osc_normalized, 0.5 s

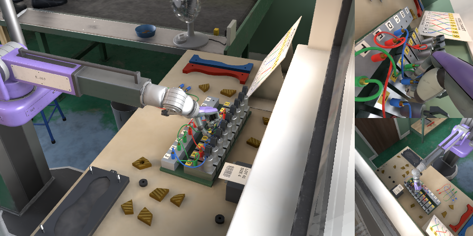R 847 108 86, 43 -7 -90, 17 99 0, 3, tips 15 32 122, 15 65 122, 6 36 87, -9 32 78, -18 32 70. Base. Camera 1186 -884 962, -34 72 -61, 92 40 -4

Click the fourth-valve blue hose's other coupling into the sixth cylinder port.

[0.001, -0.006, 0.009, 0.002, 0.016, 0.005, 1.00, 0.001, 0.023, 0.000, 0.003, -0.021, -0.002, 0.000, 0.000, 0.000, 0.000, 0.000, 0.000, 0.000, 0.000, 0.000, 0.000, 0.000, 0.000]
